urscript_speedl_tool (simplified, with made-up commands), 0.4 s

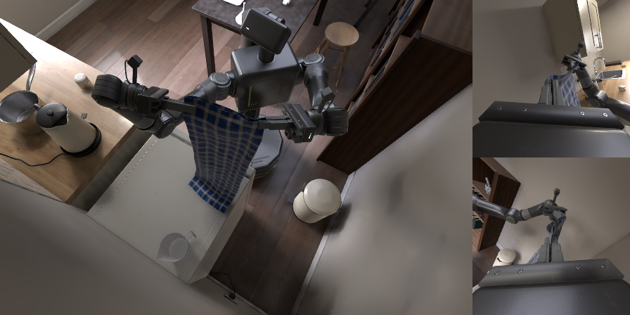R -110 534 372, 98 15 -14, -1 -65 -76, 2. L 72 524 323, -97 -19 -15, -21 37 91, 3. Camera 1103, 1 92 40, 100 -1 0

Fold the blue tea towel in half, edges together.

right: speedl(in_tool([0.002, 0.078, 0.009, -0.01, 0.00, -0.01]), a=5)
right: rq_move(255)
left: speedl(in_tool([0.024, -0.072, 0.012, 0.19, 0.03, 0.05]), a=5)
left: rq_move(255)
